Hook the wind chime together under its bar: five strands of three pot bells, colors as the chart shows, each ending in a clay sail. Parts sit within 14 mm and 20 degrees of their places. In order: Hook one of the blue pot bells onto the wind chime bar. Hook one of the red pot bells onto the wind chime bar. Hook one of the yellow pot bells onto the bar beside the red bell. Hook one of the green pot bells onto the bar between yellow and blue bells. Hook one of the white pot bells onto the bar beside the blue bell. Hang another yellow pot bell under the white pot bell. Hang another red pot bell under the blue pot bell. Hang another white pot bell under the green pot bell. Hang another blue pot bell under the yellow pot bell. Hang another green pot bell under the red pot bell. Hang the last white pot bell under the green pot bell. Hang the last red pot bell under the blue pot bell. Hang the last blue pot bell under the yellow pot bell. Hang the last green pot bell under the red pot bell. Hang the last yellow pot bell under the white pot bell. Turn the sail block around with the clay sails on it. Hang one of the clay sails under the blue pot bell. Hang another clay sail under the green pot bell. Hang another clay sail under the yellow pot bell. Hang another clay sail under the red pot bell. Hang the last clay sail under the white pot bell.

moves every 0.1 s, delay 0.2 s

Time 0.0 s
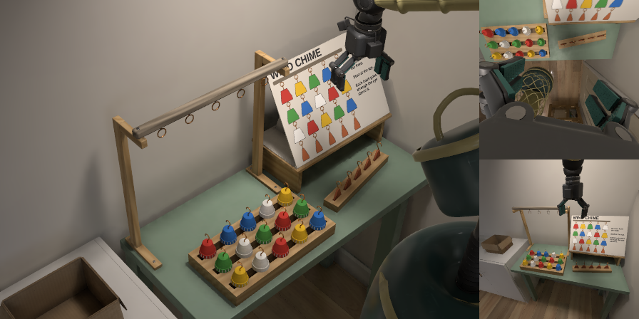C541 R576730591499600500592501539112e672645525

hold
R500498500
R500494500e500494500
R499488499e500488500
R499483499e500483500
R500479499e500480499
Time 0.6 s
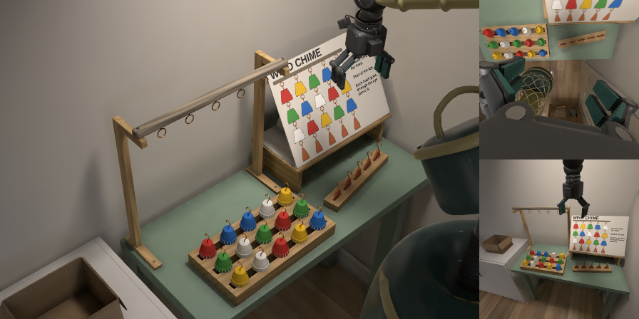C541 R576726591499600500592501539112e672642525

R500475500e500478498
R500476499e500479499
R499478499e500480500
R499480500e500480500
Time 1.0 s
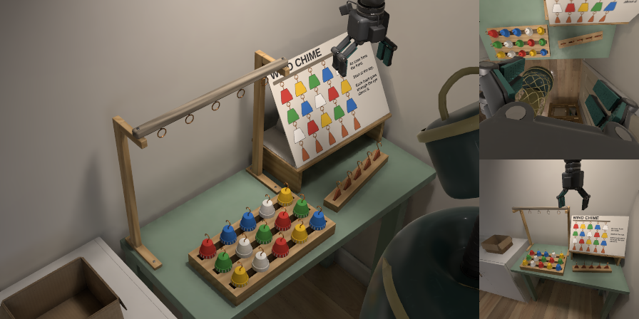C541 R576716591499600500592501539112e672633524

R500480500e500480500
R500480500e500480500
R500480499e500480500
R499480499e500480500
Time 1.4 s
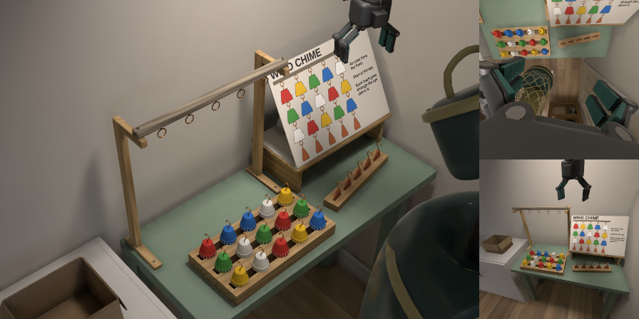C541 R576707591499600500592501539112e672624524

R499481500e500480501
R500479500e500479500
R500479500e500479500
R499479499e500479500
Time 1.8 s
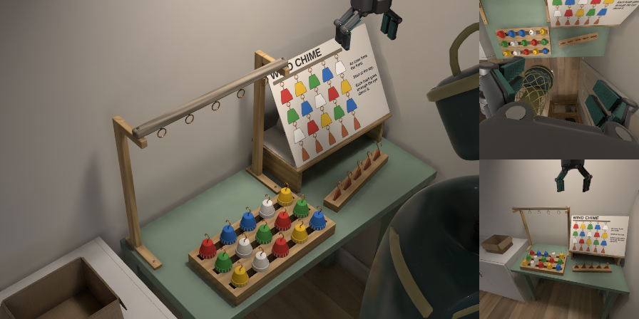C541 R576697591499600500592501539112e672615524

R499480499e500479500
R500479500e500479500
R500479500e500479500
R500479500e500479500
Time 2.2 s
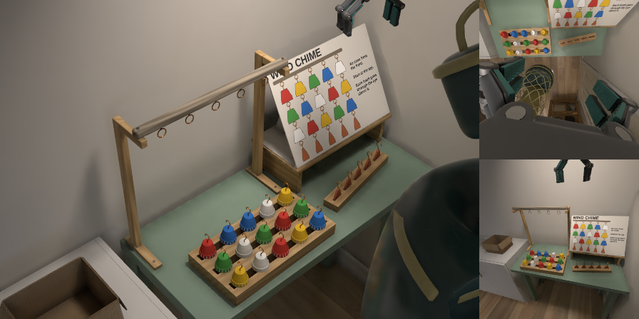C541 R576690591499600500592501539112e672606524

R500482499e500480501
R499486499e500482502
R499492500e500489502
hold
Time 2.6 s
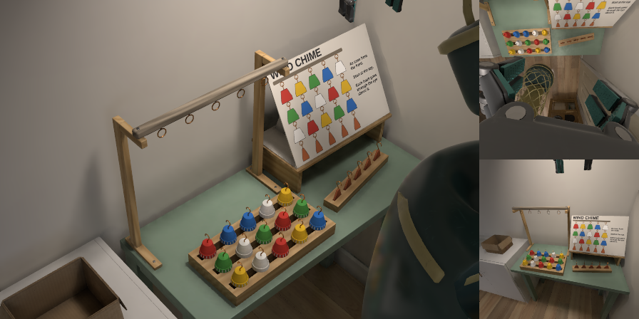C541 R576681591499600500592501539112e672597525

R500499500
hold
hold
hold
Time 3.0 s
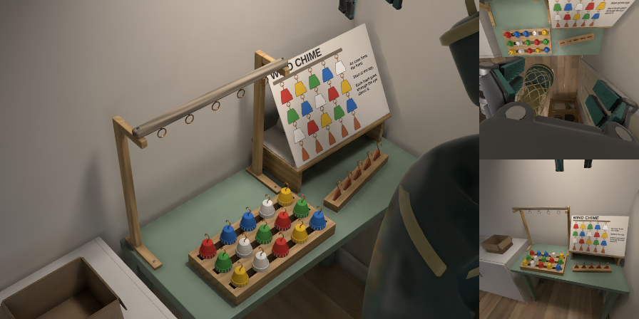C541 R576681591499600500592501539112e672596525

B500500502
B500500514
B500500532
R496500500 B500500546
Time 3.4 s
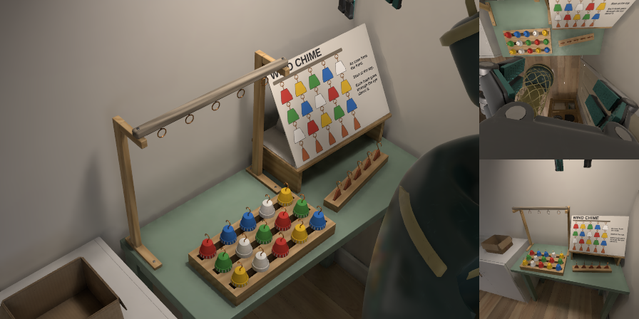C541 R571681590499600500591501542112e670596526

B500500552
B500500548
B500500535
B500500517
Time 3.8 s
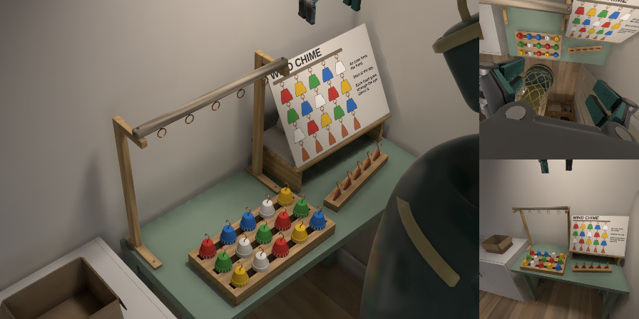C541 R543681584500600500584500554112e652596535

R504499500
hold
hold
hold
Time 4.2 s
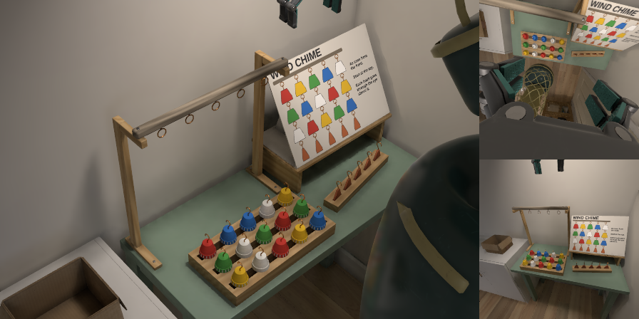C541 R541681583499600500583501556112e648596537

hold
hold
hold
R501506499500500503460
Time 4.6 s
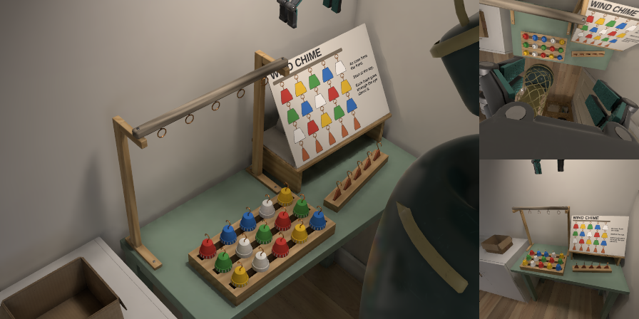C541 R541681583499600500583501556112e648596537

R502514497500499506460
R505526495499499510460
R507536493499498515473e537520515
R508542492499497517500e544527518
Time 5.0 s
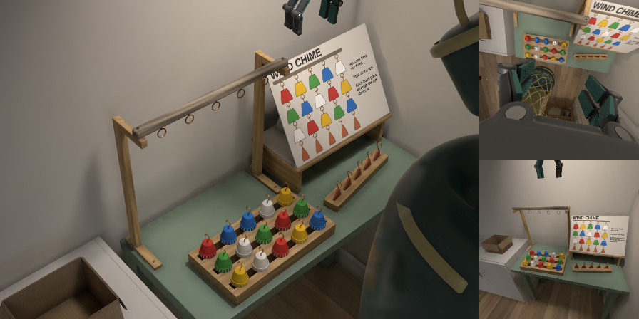C541 R542690581488599499582510557065e654598539

R509545492499497518500e544531519
R509549491500497518500e544535519
R509551490501496518500
R509552489502495517500
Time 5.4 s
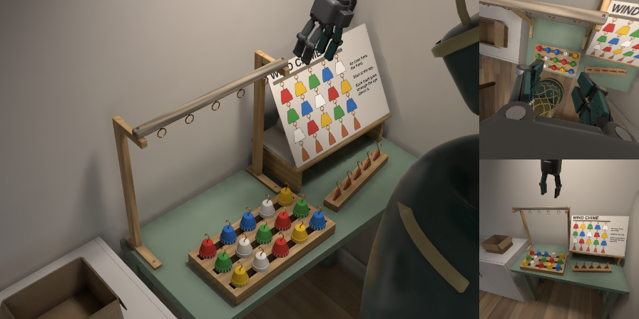C541 R546710578463593498573531561063e672611546

R510551489503495516500
R510553489504496514500e522530513
R510551490505497512500
R508541492505497508500
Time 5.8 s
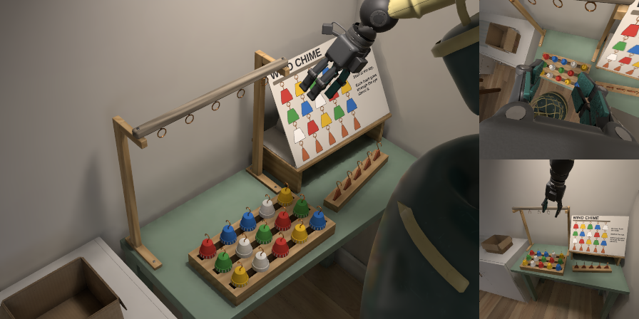C541 R550731574445583499562542567063e685626553

R505529493505498505500
R504524494504499503500e479486499
R504524494504500503500e464476496
R503521495503500503500e444462491
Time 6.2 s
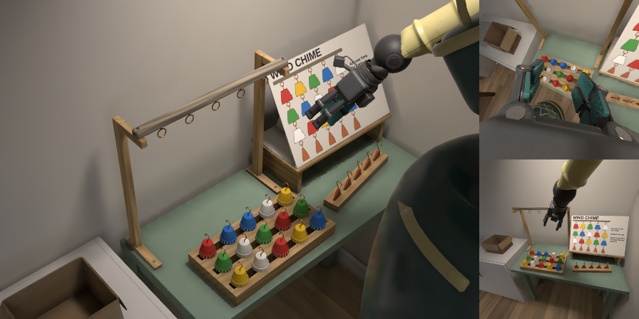C541 R553745571437578503556542571063e680625554

R502516495502499501500e433457486
R502513496503500500500e437466486
R502512497504501501500
R503512499
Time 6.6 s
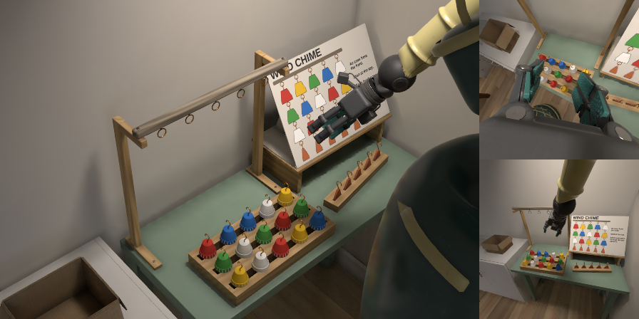C541 R554754569435575506554541573063e655609550

R503513498503500500500e472497500
R504513498503500501500
R503512497503500501500e477502502
R503521495505501501500e465508506
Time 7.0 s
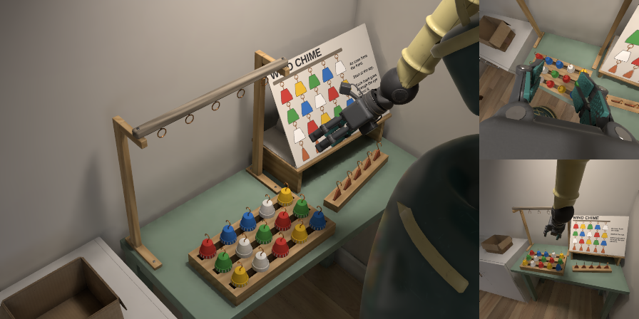C541 R555759569433574510554538575063e640607549

R506538493510503501500e440519513
R508550492513505501500e420533517
R509553492514506500500e416545517
R510551491515508499500
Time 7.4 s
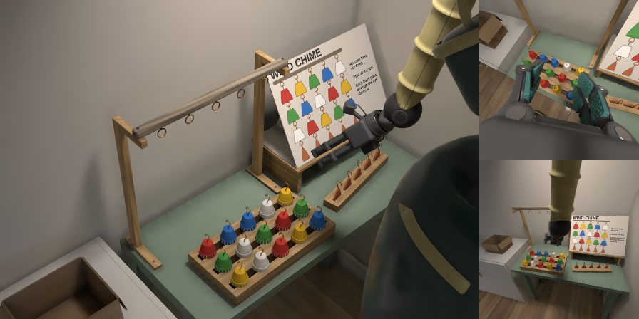C541 R558777566433570525557527577063e616615555

R511549490516509499500
R511548490516510499500e457574525
R510546491514510499500
R509540493512509500500
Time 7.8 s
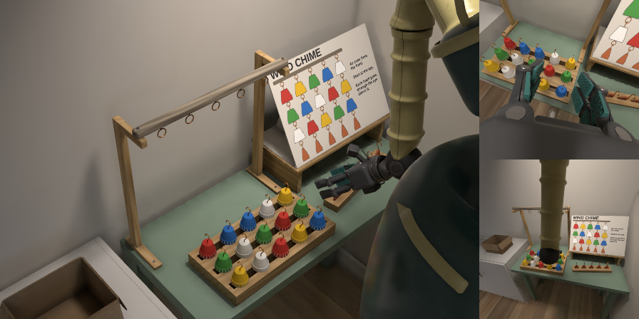C541 R563798562440563549568508573063e590643564

R505527495509507500500
R502514496505504500500
R501505497
hold
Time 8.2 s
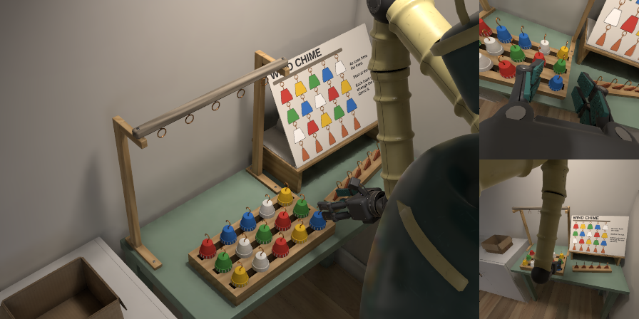C541 R565808561445558560573500568063e582664568

hold
hold
hold
hold
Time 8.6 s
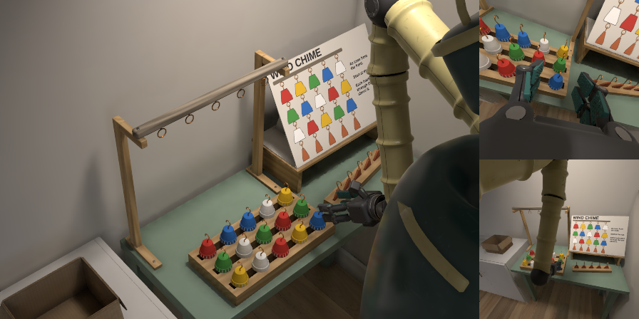C541 R565809561445557560574500568063e581665569

R499500499
hold
hold
hold
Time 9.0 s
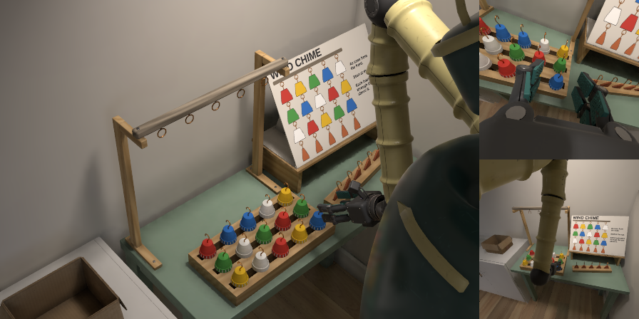C541 R565809560445557560574500568063e581665569

R498504505
R496511510
R491522516500501500500
R487531520
R486533518
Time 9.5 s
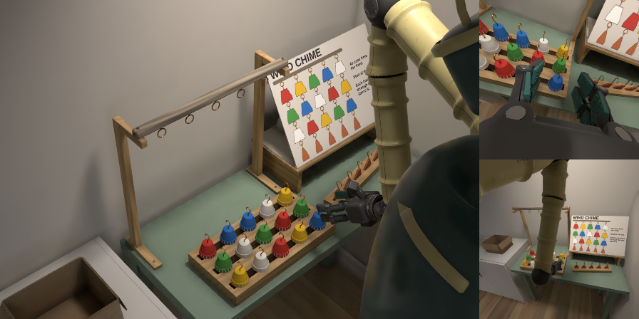C541 R563814565445557561574500567063e581669569

R487530514
R490521509
R494513505
R497507503
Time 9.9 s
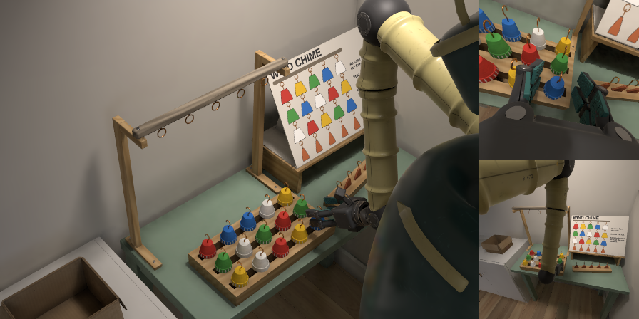C541 R558826571445557561574500567063e579680570

R498504502
R499502501
hold
hold
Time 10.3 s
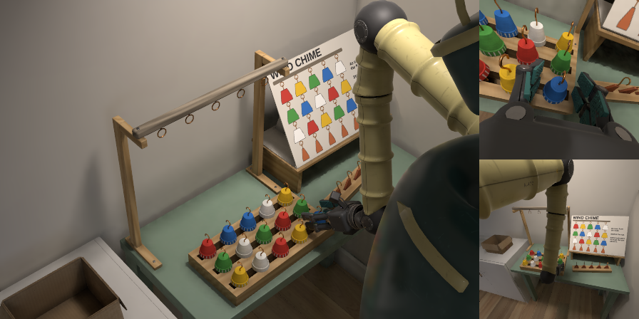C541 R556829573445557561574500567063e578682570

R500499500500500500473
hold
hold
hold
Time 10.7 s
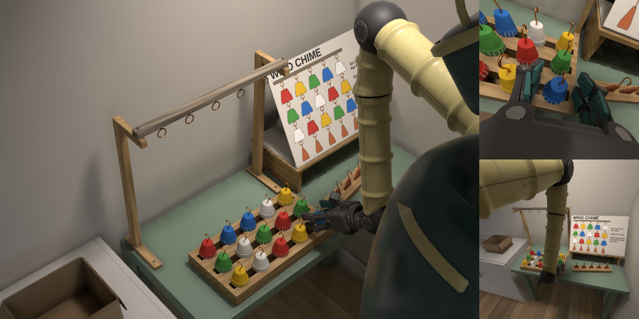C541 R556829573445557561574500567044e578682570

hold
hold
R499493500
R499484500
R497471501
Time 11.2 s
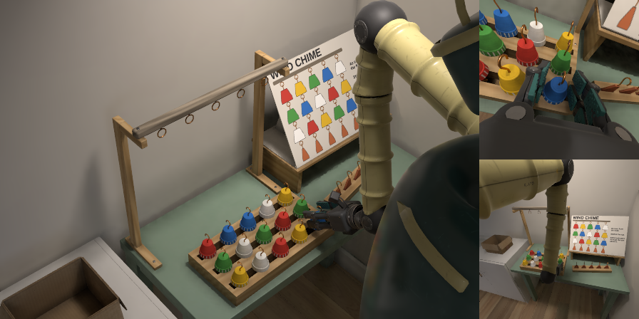C541 R556827573445557561574500567044e578680570

R493460502
R487454504
R482453505
R477454507
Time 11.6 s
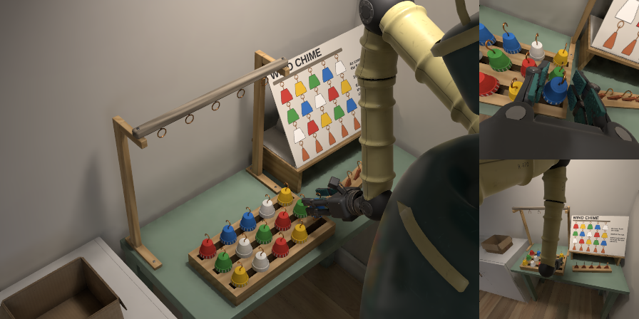C541 R552809574445557561574500567044e579663567

R474457509
R471459510
R469460510500501500500
R467460511
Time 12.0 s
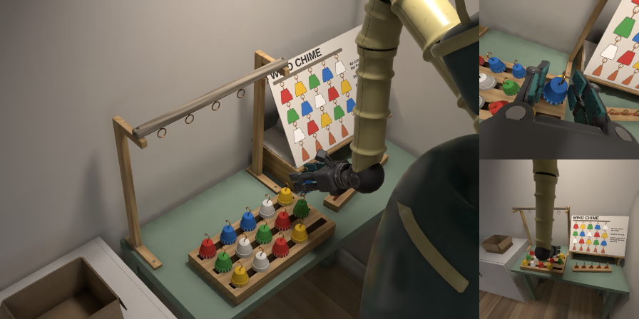C541 R541791578445557561574500567044e579641558

R467461511500501500500
R468461510
R468461510
R468460509501501500500
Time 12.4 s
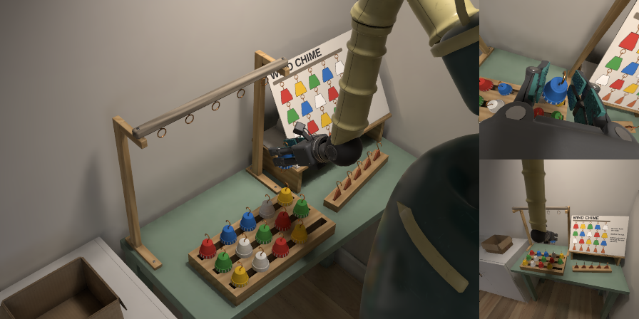C541 R528775583446558562575500566044e578624546

R469460509
R470461507
R474464506
R482473504
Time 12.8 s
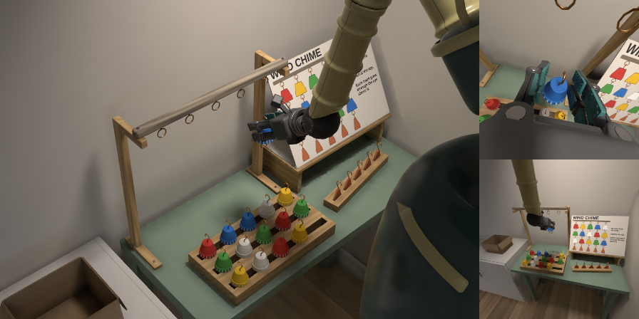C541 R513756587447557562576500565044e576611533

R489484503
R494493501
hold
hold
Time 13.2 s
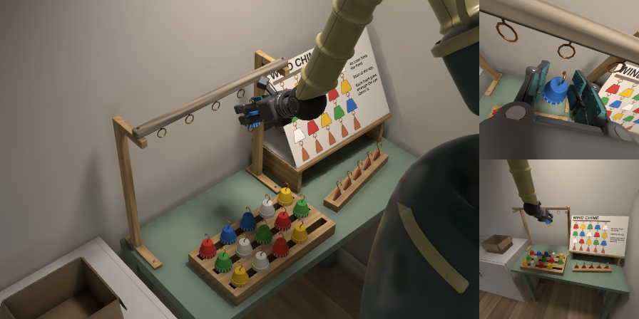C541 R508750588447557562576500565044e576606527

hold
hold
R497499503
R494498506499499500500
R491497509499498499500
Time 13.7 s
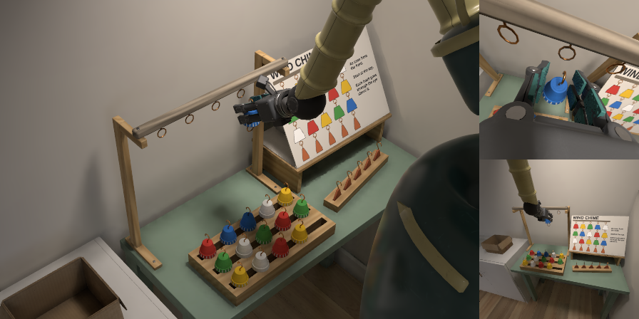C541 R508750589446557562576500565044e576606527

R489496512
R489498511500499500500
R491499508
R494501506
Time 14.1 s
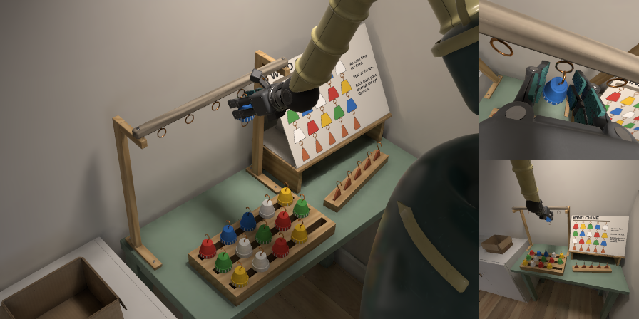C541 R503749594446558561574500567044e576607528

R497502504
R499505502
R499507500
R499506500
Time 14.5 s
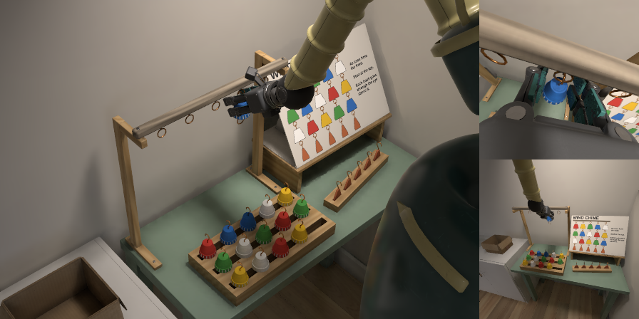C541 R502750595445558561574500567044e576609530

R500504500500500500518
R501503499
hold
hold
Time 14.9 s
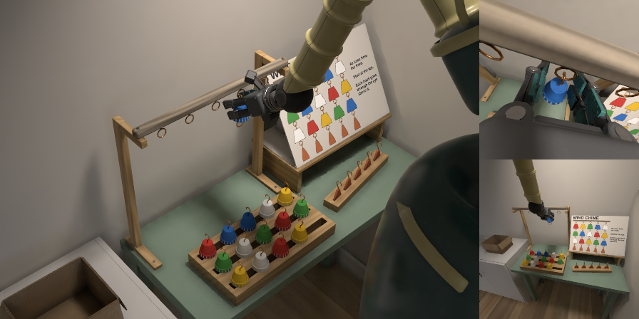C541 R502752595445558561574500567060e575611531

hold
hold
hold
R505499494
